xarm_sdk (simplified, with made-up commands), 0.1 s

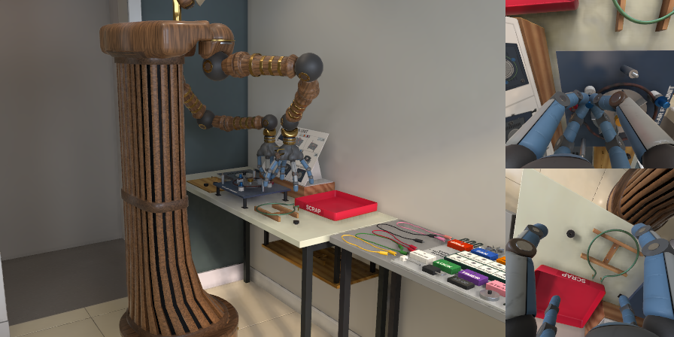R 377 -387 179, 0 0 -100, 42 91 0, 195, tips 0 -109 179, 110 0 179, 0 110 179, -110 0 179. L 529 -66 127, 0 0 -100, -78 -63 0, 9, tips 0 12 178, 14 -1 179, 0 -16 180, -16 0 180. Base. Camera -1232 -2184 789, 60 77 -22, 79 -61 0
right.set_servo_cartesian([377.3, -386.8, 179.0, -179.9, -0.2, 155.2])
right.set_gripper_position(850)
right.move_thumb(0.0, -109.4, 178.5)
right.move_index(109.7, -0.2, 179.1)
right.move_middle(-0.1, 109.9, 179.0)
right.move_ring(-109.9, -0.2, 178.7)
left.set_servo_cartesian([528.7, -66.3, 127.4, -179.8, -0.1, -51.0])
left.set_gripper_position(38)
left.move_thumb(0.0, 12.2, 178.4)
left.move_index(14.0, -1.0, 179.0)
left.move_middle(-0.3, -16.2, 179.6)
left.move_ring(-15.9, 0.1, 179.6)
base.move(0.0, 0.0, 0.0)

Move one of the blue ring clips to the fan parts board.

right.set_servo_cartesian([377.3, -387.1, 179.1, -179.9, -0.1, 155.2])
right.move_thumb(0.0, -110.3, 178.5)
right.move_index(109.7, -0.3, 179.2)
right.move_middle(-0.1, 109.8, 179.0)
right.move_ring(-109.8, -0.2, 178.8)
left.set_servo_cartesian([529.0, -66.8, 134.6, -179.8, 0.0, -51.0])
left.set_gripper_position(0)
left.move_thumb(0.0, -5.9, 167.4)
left.move_index(-14.0, 0.0, 159.0)
left.move_middle(-0.4, 14.8, 158.5)
left.move_ring(15.1, -0.9, 158.6)
base.move(0.0, -0.1, 0.0)
